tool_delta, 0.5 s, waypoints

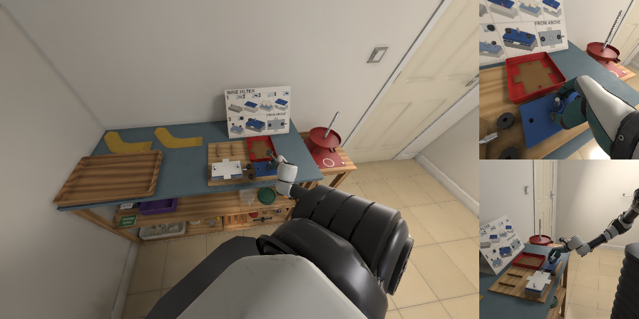R 165 694 539, -42 85 32, 60 0 80, 26, tips 15 25 124, 24 66 125, 6 67 125, -10 41 65, -21 39 59. Base. Head -41 50. Camera 1539, 0 77 64, 100 0 0

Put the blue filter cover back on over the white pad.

R508500488500500500483t503531489i498484495m500485494r500500494l501501496 B500500500
